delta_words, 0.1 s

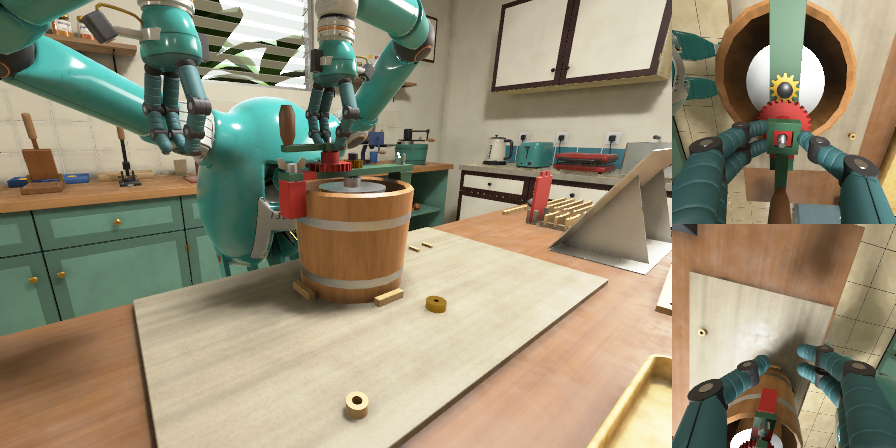R -200 10 423, -2 100 0, -78 -2 62, 29, tips 0 -24 145, 12 22 146, -12 22 146. L -7 10 557, -4 100 -1, 57 2 -82, 30, tips 0 23 145, 12 -24 146, -12 -24 146. Base. Camera 296, 0 28 96, 100 0 0

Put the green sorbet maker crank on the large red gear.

R right 0 open 1t500499501i500500500m500500500 L down 3 ccw 3 close 15t500478492i500517495m500518494
